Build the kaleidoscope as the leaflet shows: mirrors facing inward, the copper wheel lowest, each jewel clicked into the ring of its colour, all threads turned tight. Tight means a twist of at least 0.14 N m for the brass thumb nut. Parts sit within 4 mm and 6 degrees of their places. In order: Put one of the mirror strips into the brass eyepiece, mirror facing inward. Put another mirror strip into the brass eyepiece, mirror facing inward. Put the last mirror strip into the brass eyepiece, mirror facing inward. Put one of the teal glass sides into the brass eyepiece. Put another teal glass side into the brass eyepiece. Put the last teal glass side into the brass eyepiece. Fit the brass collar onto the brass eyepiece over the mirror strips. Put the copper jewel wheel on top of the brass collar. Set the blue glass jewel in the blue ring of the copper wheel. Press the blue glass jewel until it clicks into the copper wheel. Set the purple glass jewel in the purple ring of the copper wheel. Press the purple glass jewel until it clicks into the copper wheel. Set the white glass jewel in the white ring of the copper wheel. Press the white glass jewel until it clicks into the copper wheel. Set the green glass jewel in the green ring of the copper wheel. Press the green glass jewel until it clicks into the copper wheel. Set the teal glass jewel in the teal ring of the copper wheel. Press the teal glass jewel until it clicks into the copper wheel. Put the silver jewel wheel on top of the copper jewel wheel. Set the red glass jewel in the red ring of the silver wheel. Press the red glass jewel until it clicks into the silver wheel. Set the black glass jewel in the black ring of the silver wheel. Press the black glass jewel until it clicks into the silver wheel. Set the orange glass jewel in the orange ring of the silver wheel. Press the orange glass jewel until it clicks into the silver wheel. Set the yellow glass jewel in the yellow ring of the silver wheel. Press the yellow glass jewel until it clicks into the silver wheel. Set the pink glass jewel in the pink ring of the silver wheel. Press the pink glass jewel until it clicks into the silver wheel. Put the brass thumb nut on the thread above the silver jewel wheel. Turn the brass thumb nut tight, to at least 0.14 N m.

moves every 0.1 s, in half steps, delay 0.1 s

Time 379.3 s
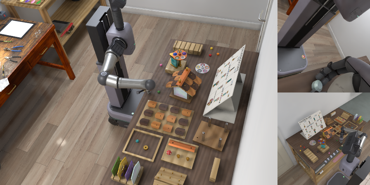C550 R467877565500600500486500599018t513523604i520554606m505553606r492534555e402824556

Rt500499500i499494499m500499499
Rt500502499i499498499m500498498
Rt500508498i499498499m500497498r500500499
R501498503r500500497
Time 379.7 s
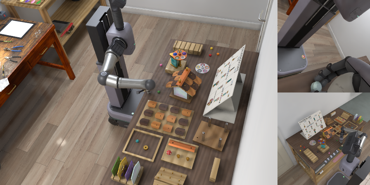C550 R467877565500600500486500599016t513522605i520550605m505551605r492534555e402824556

R501486503
R501474503t501506499
R499462502i499497499r500500498
R499460502r500500498
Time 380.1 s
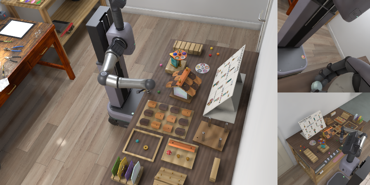C550 R467875565500600500486500599014t513524604i520551606m505551605r492534553e402824556

R499470502
Rr500501498
hold
hold
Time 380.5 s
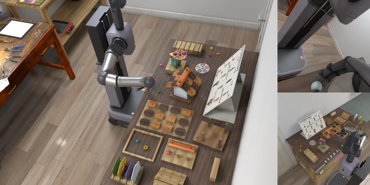C550 R467870565500600500486500599014t513524605i520551606m505551605r492534550e402824556

hold
R507466505500510500500
R517432512500520500500
R538402528500536500500
R560392544500548500500
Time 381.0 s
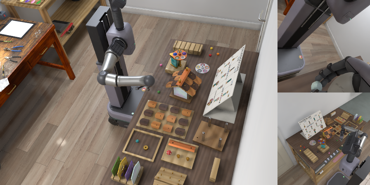C550 R468865565500600500490500600014t513524605i520551606m505551605r492535549e402823556

R585400561500560500500
R602414571500566500500t500507498r500500499
R615434581500572500500t500508498i500496499r500501499
R622448584501576498500t500509498m500496499r500501498e555440513
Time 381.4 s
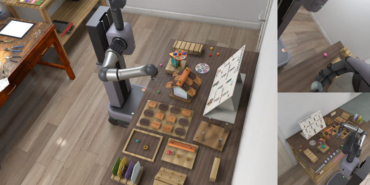C550 R481849574500600499522501598014t513524605i520551606m505551605r492535549e407815557

R627460589501578498500
R627466589501578498500
R627470589501574498500
R625474588502570496500
